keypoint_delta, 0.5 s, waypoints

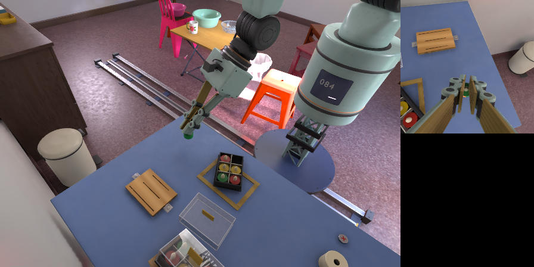R -11 497 507, -50 83 -24, -42 0 91, 9. Camera 588, 4 72 69, 100 -6 0

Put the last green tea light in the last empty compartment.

R636488426494501513501501506
